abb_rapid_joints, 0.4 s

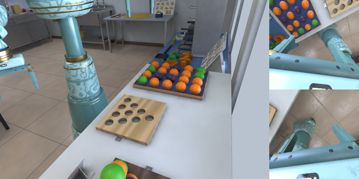R joints 5 6 0 81 39 -104 32, 360 -282 1085, 0 0 -100, 0 -100 0, 110. L joints 76 72 -117 132 79 -76 83, 248 306 1261, 0 0 -100, -12 -99 0, 110. Torso joints 768. Base. Camera 1024 -159 1385, -75 39 -53, 49 87 -6
T_ROB_R: MoveAbsJ [4.8,6.0,0.1,81.0,38.6,-103.8,31.5], vmax, fine, tool0;
T_ROB_R: g_MoveTo 110.0;
T_ROB_L: MoveAbsJ [75.7,72.4,-116.8,132.0,78.8,-76.3,82.6], vmax, fine, tool0;
T_ROB_L: g_MoveTo 110.0;
Set_torso [767.8];
Set_base [0.0,0.0,0.0];

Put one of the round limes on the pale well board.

T_ROB_R: MoveAbsJ [4.6,5.3,0.9,81.7,38.1,-104.6,31.2], vmax, fine, tool0;
T_ROB_L: MoveAbsJ [72.7,73.0,-113.0,132.2,79.5,-77.9,82.3], vmax, fine, tool0;
Set_torso [751.6];
Set_base [0.1,-0.2,0.0];
